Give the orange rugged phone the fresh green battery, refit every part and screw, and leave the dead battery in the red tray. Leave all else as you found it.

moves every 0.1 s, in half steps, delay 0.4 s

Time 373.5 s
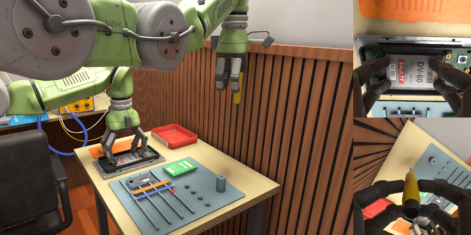C520 R532539407500600500461500408011t519486630i518513631m482506630r482494630e487504351 L460592425500600500585500553057t519533646i518459647m482459647r482541647e396535383

Ri503486492 Lt500515500i500499499r500500499
Ri503486492 Lt500505500m500499500r500501500
Ri503486492 Li500499500m500499500r500502500
Ri503486492 Lt500504500i500498500m500498500r500503500
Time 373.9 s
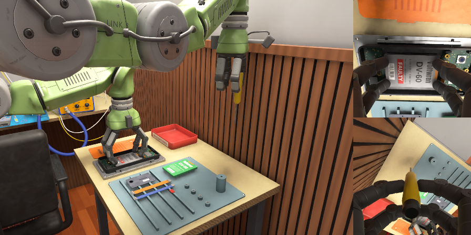C520 R532539407500600500461500408011t519486630i518513631m482506630r482494630e487504351 L460592425500600500585500553064t519538646i518458647m482458647r482540647e396535383

Ri503486492 Lt500505500r500504501
Ri503486492 Li500497501m500497501r500505501
Ri503486492 Li500497501
Ri503486492 Lt500506500i500496501m500496501r500504500
Ri503486492
Ri503486492 Lt500507500i500495500m500495500
Ri503486492 L498496498
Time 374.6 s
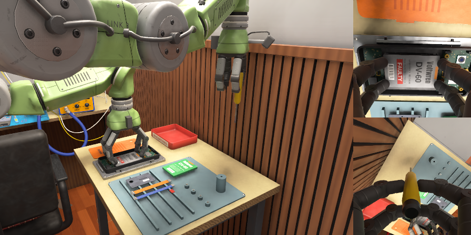C520 R532539407500600500461500408011t519486630i518513631m482506630r482494630e487504351 L460592426500600500585500553070t519543647i518457646m482457646r482544647e396535383

Ri503486492 L498478498i500495500m500495500r500502499
Ri503486492 L500458498t500506500i500499500m500499500
Ri503486492 L498450498t500499500i500501500m500501500r500499500
Ri503486492 L498462496t500496500i500502500m500502500
Ri503486492 L498490496
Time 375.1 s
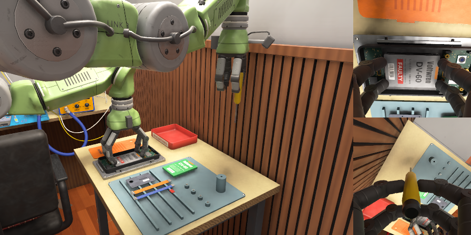C520 R532539407500600500461500408011t519486630i518513631m482506630r482494630e487504351 L460592425499600500584500554074t519545647i518454647m482455647r482546647e396535383

Ri503486492 L498506498t500497500
Ri503486492 L500506500
Ri503486492
Ri503486492
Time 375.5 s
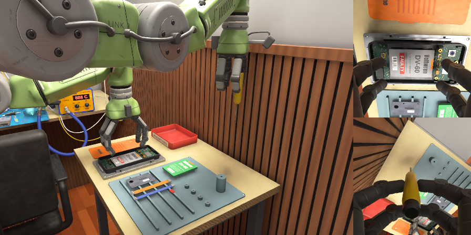C520 R532539407500600500461500408011t519486630i518513631m482506630r482494630e487504351 L460583425500600500585500553078t519548647i518454647m482454647r482546646e396532383

Ri503486492
Ri503486492
Ri503486492
Ri503486492
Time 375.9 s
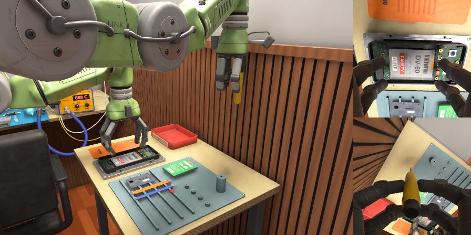C520 R532539407500600500461500408011t519486630i518513631m482506630r482494630e487504351 L461584425500600500585500553075t519545647i518454647m482455647r482545647e396532383

Ri503486492
Ri503486492 L498510498
Ri503486492 L498528498
Ri503486492 L498536498
Ri503486492 L498530500
Ri503486492 L500518500
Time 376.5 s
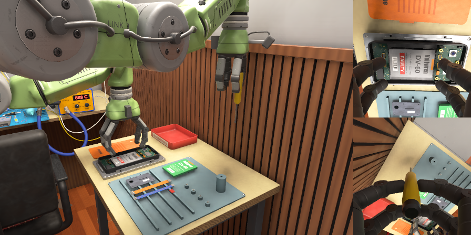C520 R532539407500600500461500408011t519486630i518513631m482506630r482494630e487504351 L460585425500600500585500553075t519545647i518454647m482455647r482545647e396533383

Ri503486492 L500512498
Ri503486492 L498508498
Ri503486492
Ri503486492
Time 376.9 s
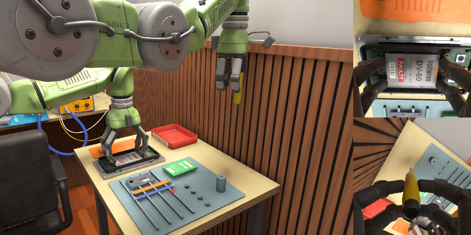C520 R532539407500600500461500408011t519486630i518513631m482506630r482494630e487504351 L460592425500600500585500553075t519545647i518454647m482455647r482545647e396535383

Ri503486492
Ri503486492
Ri503486492 Lt500495500i500506500m500506500r500495500
Ri503486492 Li500510500m500510500
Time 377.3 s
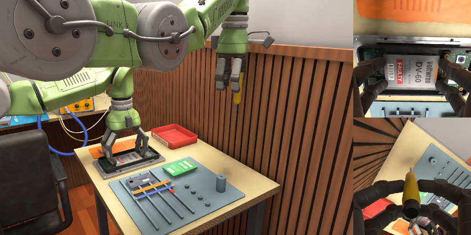C520 R532539407500600500461500408011t519486630i518513631m482506630r482494630e487504351 L461592426500600501585499553074t519545646i518455647m482455647r482545647e396535383

Ri503486492 Li500510500m500505500
Ri503486492 Lt500495500i500505500m500505500r500495500
Ri503486492 Lt500495500i500499500m500499500
Ri503486492 Lt500495500
Ri503486492 Lr500495500
Ri503486492 Lr500495500
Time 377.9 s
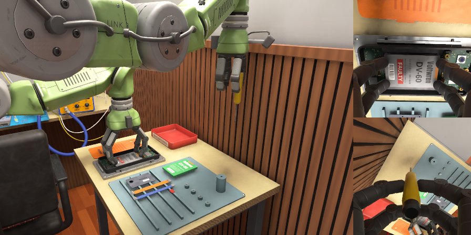C520 R532539407500600500461500408011t519486630i518513631m482506630r482494630e487504351 L460592425500600500585500553066t519541646i518458647m482458646r482542647e396535383

Ri503486492 Lt500499500i500502500m500502500r500498500
Ri503486492 Lt500491499i500515499m500515499r500486498
Ri503486492 Lt500482496i500527495m500527495r500474494
Ri503486492 Lt500476494i500535492m500535492r500466491
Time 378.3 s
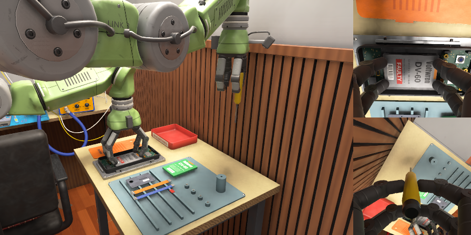C520 R532539407500600500461500408011t519486630i518513631m482506630r482494630e487504351 L461592426500600500585500553064t519536646i518457646m482456646r482540647e396535383

Ri503486492 Li500535492m500535492
Ri503486492
Ri503486492
Ri503486492
Ri503486492
Ri503486492 L496504496
Ri503486492 L496500496
Ri503486492 L496498496
Ri503486492 L498496496
Ri503486492 L498490496
Ri503486492 L498486496
Ri503486492 L496480498
Ri503486492 L498478500
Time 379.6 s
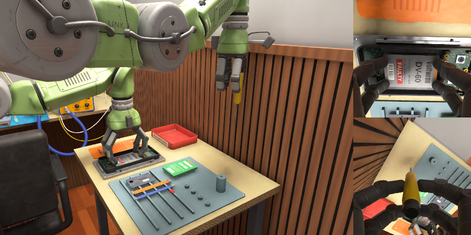C520 R532539407500600500461500408011t519486630i518513631m482506630r482494630e487504351 L461592426500600500585500553063t519537647i518457647m482457646r482539647e396535383

Ri503486492 L500480500
Ri503486492 L500490498
Ri503486492
Ri503486492
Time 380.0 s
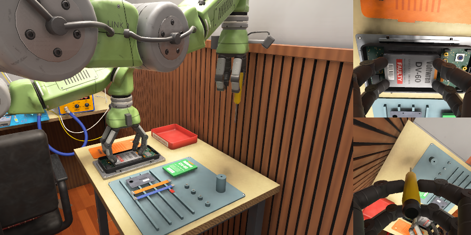C520 R532539407500600500461500408011t519486630i518513631m482506630r482494630e487504351 L460590425500600500585500553063t519537647i518457647m482457647r482539647e396534383

Ri503486492
Ri503486492
Ri503486492
Ri503486492
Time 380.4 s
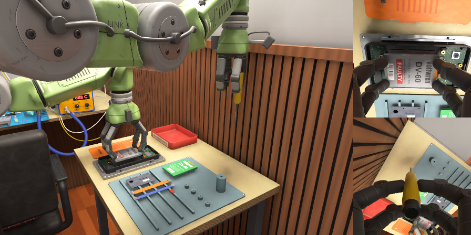C520 R532539407500600500461500408011t519486630i518513631m482506630r482494630e487504351 L460587425500600500585500553063t519537647i518457647m482457647r482539647e396534383

Ri503486492
Ri503486492 L498494498t500479495i500530494m500530494r500470493
Ri503486492 L498488498t500482496i500527495m500527495r500474494
Ri503486492 L506484506500490500500t500483496i500524496m500524496r500477495
Ri503486492 L516486518500474500500t500485497i500522497m500522497r500478496
Ri503486492 L525488533500458500500t500486497i500521497m500521497r500480496
Ri503486492 L533494541500448500500i500520497m500520497
Ri503486492 L537496545500442500500t500487498i500519498m500519498r500482497
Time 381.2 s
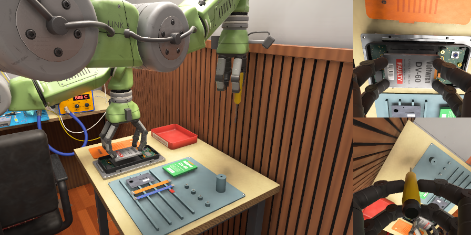C520 R532539407500600500461500408011t519486630i518513631m482506630r482494630e487504351 L460586425500600500585500553063t519537647i518457647m482457647r482539647e396533383

Ri503486492 L537498545500442500500
Ri503486492 L535498545502442498500i500518498m500518498
Ri503486492 L535498545502442498500t500488498
Ri503486492 L535496543502440500500
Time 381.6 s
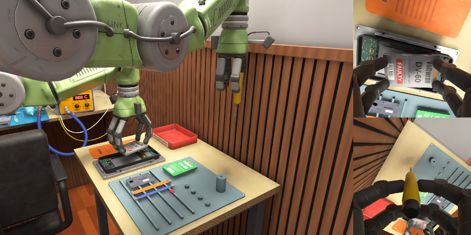C520 R532539407500600500461500408011t519486630i518513631m482506630r482494630e487504351 L465584432500600500567500574063t519537647i518457647m482457647r482539647e403532388

Ri503486492 L537496543502440500500
Ri503486492 L537496545502442500500
Ri503486492 L537498545500442498500
Ri503486492 L537498545500442498500i500517498r500483498
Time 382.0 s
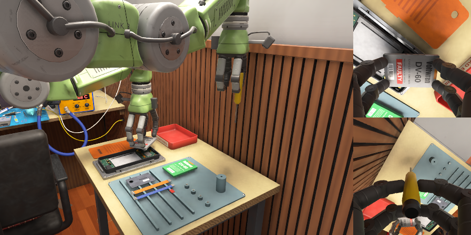C520 R532539407500600500461500408011t519486630i518513631m482506630r482494630e487504351 L473584442500600500529500596063t519537647i518457647m482457647r482539647e412531396

Ri503486492 L535496543502440500500
Ri503486492 L535496543502446500500
Ri503486492 L533496539502458498500
Ri503486492 L531496537502474498500m500517498
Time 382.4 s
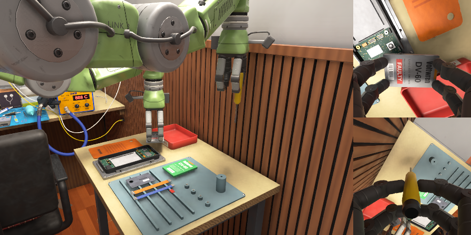C520 R532539407500600500461500408011t519486630i518513631m482506630r482494630e487504351 L482584452499600500486500599063t519537647i518457647m482457647r482539647e421527404

Ri503486492 L527498533502488498500
Ri503486492 L519502525
Ri503486492 L510508510
Ri503486492 L500508502500500500500
